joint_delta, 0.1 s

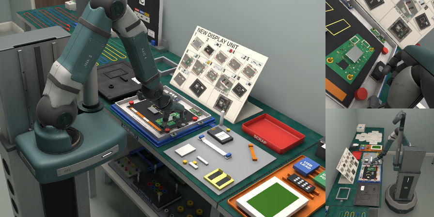R joints -89 26 134 -17 -2, 58 458 43, 2 2 -100, 0 100 2, 30, tips 16 16 107, 16 77 107, 6 44 74. Torso joints 575. Base. Camera 985 -370 900, -65 54 -53, 62 79 4

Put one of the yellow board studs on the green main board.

R567479548472427499t499500500i500501500m500500500 B500500500
